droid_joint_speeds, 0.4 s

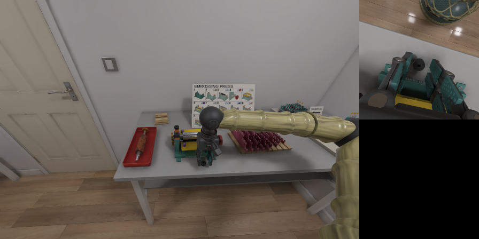R joints 99 52 92 135 101 92 -96, 503 -134 42, 0 0 -100, -1 100 0, 38. Torso joints 462. Base. Camera 139 -4 511, 83 -3 -55, -4 -100 0

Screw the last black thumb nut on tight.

[-0.02, 0.00, -0.03, 0.00, -0.04, -0.02, 0.00, 0.66, 0.000, 0.000, 0.000, 0.000]
